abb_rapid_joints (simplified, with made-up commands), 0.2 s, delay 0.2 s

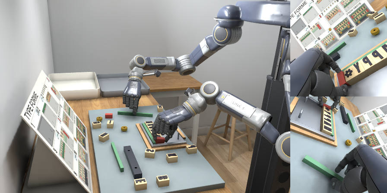R joints 61 51 -76 80 86 -70 -60, 505 -205 40, 5 12 -99, 38 91 14, 5, tips 15 32 123, 16 61 124, 6 43 73, -10 40 65, -21 39 59. L joints 51 30 -99 112 -15 -74 58, 474 73 54, 29 -1 -96, -96 1 -29, 16, tips 15 -26 124, 15 -68 125, 7 -45 63, -10 -42 56, -22 -42 51. Torso joints 587. Base. Camera 756 858 518, -25 -90 -35, -97 26 3
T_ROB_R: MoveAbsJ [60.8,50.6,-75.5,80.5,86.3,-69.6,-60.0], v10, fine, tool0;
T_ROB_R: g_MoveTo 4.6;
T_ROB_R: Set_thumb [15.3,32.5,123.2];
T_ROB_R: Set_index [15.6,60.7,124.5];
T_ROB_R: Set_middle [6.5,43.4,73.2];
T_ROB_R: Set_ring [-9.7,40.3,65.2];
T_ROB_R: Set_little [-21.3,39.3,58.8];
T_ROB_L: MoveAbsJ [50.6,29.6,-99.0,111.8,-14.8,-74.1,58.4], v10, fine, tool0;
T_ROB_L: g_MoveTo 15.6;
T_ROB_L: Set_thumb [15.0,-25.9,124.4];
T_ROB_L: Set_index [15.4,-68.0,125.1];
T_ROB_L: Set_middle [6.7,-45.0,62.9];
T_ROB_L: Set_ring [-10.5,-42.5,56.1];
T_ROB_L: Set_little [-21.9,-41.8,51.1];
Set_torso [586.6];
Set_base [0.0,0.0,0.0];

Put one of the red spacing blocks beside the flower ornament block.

T_ROB_R: g_MoveTo 9.6;
T_ROB_R: Set_thumb [14.6,29.0,124.3];
T_ROB_R: Set_index [14.8,64.1,125.7];
T_ROB_R: Set_middle [6.5,43.4,74.3];
T_ROB_R: Set_ring [-9.7,40.2,66.3];
T_ROB_R: Set_little [-21.3,39.3,59.9];
T_ROB_L: MoveAbsJ [51.3,29.4,-99.9,111.2,-15.3,-73.2,58.8], v20, fine, tool0;
T_ROB_L: g_MoveTo 0.5;
T_ROB_L: Set_thumb [16.1,-38.9,121.4];
T_ROB_L: Set_index [17.3,-55.5,122.2];
T_ROB_L: Set_middle [6.8,-44.3,62.5];
T_ROB_L: Set_ring [-10.7,-42.7,55.8];
T_ROB_L: Set_little [-21.2,-41.0,51.7];
Set_base [0.0,0.1,0.0];
